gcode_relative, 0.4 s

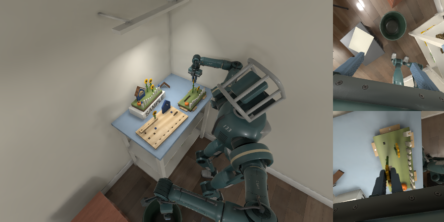R 154 -600 179, 1 0 -100, -74 67 0, 12. L 459 341 239, 0 0 -100, 0 -100 0, 110. Base. Camera 427 508 1060, 0 -66 -75, -100 7 -6

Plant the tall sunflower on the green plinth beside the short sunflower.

T1 G91 G1 X0.3 Y0.5 Z-7.3 A0.0 B0.0 C0.0 S0.0
